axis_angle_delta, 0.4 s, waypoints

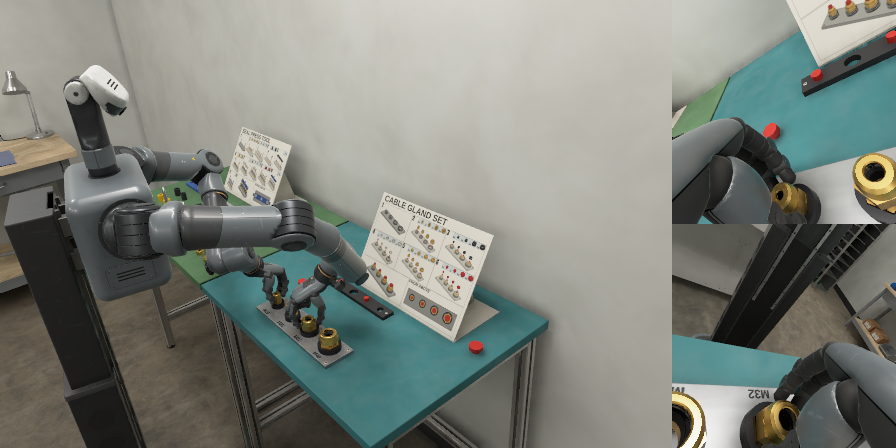R 445 -74 49, 0 0 -100, -91 41 0, 40, tips 17 18 123, 26 75 125, 6 75 124, -13 40 67. L 411 93 49, 0 0 -100, -82 -57 0, 26, tips 17 -25 123, 25 -68 125, 6 -68 125, -13 -40 67. Base. Camera 68 -1247 959, 34 82 -45, 90 -42 -9

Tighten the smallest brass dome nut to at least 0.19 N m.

right position: 0.0 0.0 0.0; gripper: 2.2; thumb: 0.0 0.6 -0.1; index: 0.0 -0.6 -0.1; middle: 0.0 -0.4 -0.1; ring: 0.0 0.0 0.0
left position: 0.0 0.0 0.0; rotation: 0.03 0.02 1.00 0.5; gripper: 0.9; thumb: 0.1 -1.1 -0.2; index: 0.0 0.6 -0.1; middle: 0.0 0.6 -0.2; ring: 0.0 0.0 0.0
base: 0.0 0.0 0.0
